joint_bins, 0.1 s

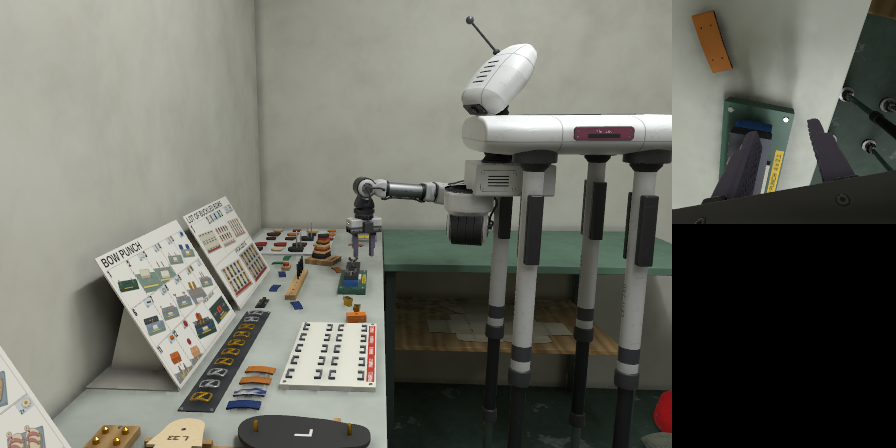R joints 104 94 -80 122 -82 96 -96, 537 -277 80, 1 0 -100, -91 -42 -1, 45. Torso joints 550. Base. Camera 481 1518 516, 8 -98 -18, -100 -8 -1

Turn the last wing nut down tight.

128 128 129 133 129 128 133 104 128 128 128 128
